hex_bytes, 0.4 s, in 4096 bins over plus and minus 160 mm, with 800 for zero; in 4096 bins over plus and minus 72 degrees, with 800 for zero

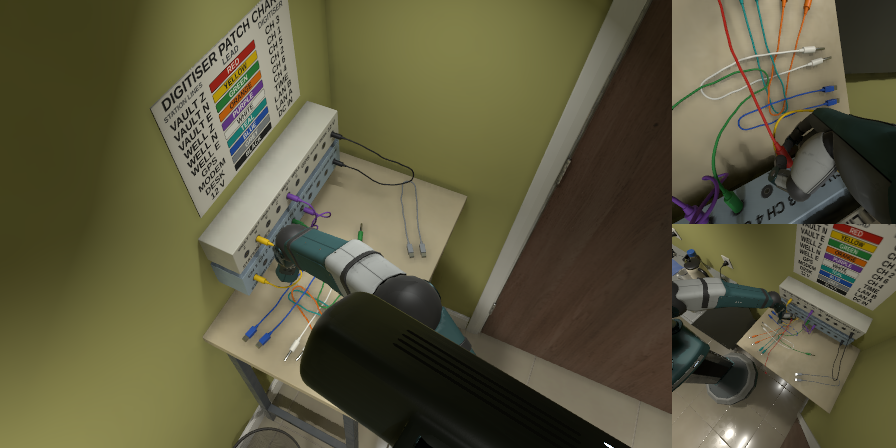R -153 1024 628, -11 56 82, -27 78 -57, 1, tips 19 34 106, 19 57 108, 6 45 63. Base. Camera 2004, -3 82 57, 100 4 0

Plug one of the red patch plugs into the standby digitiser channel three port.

7CD84881F7CE84881BFFF800800800800800800800800800800800801
